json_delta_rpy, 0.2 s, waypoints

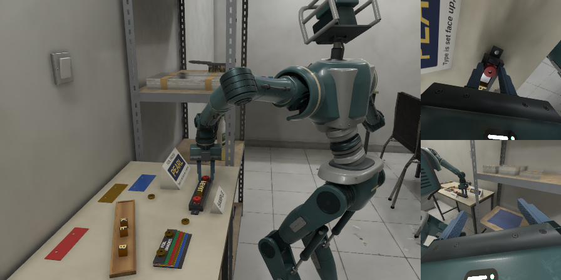R 331 -311 286, 30 95 -7, 93 -28 26, 110. L 254 440 36, 0 0 -100, -65 -76 0, 34. Base. Camera -564 1155 534, 71 -64 -31, -67 -74 -1

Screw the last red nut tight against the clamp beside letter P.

{"right": {"position": {"x": 0.1, "y": 0.0, "z": -0.8}}, "left": {"position": {"x": 0.1, "y": 0.1, "z": 0.4}, "rotation": {"roll": -0.1, "pitch": -0.1, "yaw": 48.2}}, "base": {"forward": -0.2, "left": 0.3, "turn_left": 0.0}}
